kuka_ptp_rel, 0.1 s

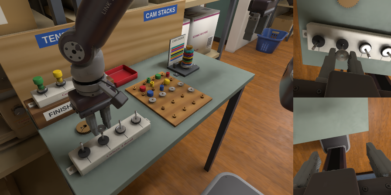R joints -6 8 17 129 0 27 6, 331 -159 212, 0 0 -100, 0 -100 0, 94. L joints 42 47 20 75 0 38 -43, 411 503 98, -1 0 -100, -2 -100 0, 27. Torso joints 830. Base. Camera 87 637 454, 58 -53 -62, -67 -74 1

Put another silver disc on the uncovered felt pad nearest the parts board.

L: PTP_REL {A1 0.07, A2 -0.03, A3 0.14, A4 0.14, A5 0.00, A6 -0.24, A7 -0.07}
L: GRIP(20.4)
